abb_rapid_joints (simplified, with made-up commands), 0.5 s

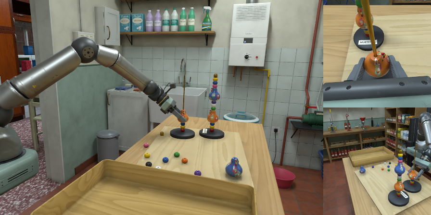R joints 45 50 14 76 -79 41 -82, 575 -544 100, 13 -75 -64, -98 -17 0, 52. Torso joints 507. Camera -515 -803 406, 92 32 -22, 33 -94 2
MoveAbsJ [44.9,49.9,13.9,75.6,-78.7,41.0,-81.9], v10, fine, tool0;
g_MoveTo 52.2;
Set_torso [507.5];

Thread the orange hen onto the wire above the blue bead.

MoveAbsJ [45.0,49.9,14.0,75.4,-78.5,41.1,-82.2], v10, fine, tool0;
g_MoveTo 78.2;
